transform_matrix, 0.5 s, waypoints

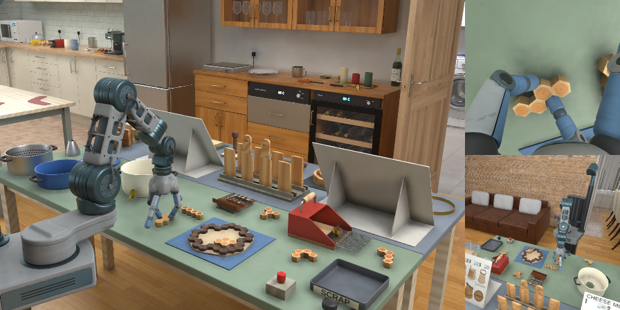R 499 174 24, 0 0 -100, 59 -81 0, 22, tips 0 -20 159, 124 0 138, 0 21 159, -124 0 138. Base. Camera -206 -1278 765, 54 78 -31, 82 -57 0
matrix: 0.809 0.587 -0.004 0.499 0.587 -0.809 0.000 0.174 -0.003 -0.002 -1.000 0.024; gripper: 0.022; thumb: 0.000 -0.020 0.159; index: 0.124 0.000 0.138; middle: 0.000 0.021 0.159; ring: -0.124 0.000 0.138
base: 0.000 0.000 0.000

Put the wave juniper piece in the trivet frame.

matrix: 0.791 0.612 -0.004 0.500 0.612 -0.791 0.000 0.171 -0.003 -0.002 -1.000 0.049; gripper: 0.006; thumb: 0.000 -0.014 0.155; index: 0.114 0.000 0.147; middle: 0.000 0.011 0.154; ring: -0.114 0.000 0.147
